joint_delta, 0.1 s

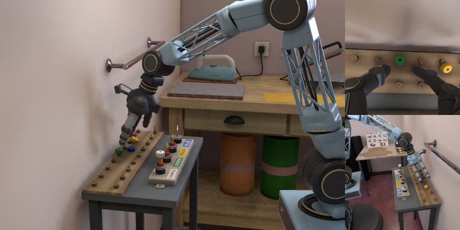R joints -4 12 -32 110 20 37 61, 676 -252 76, 40 -9 -91, -19 -98 2, 46, tips 0 -36 176, 30 124 158, 0 34 179, -30 125 157. Torso joints 274. Camera 495 1294 607, 2 -96 -28, -100 -2 0

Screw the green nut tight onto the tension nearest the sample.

R475524488493489468576500t500500500i500501499m500500500r500500500
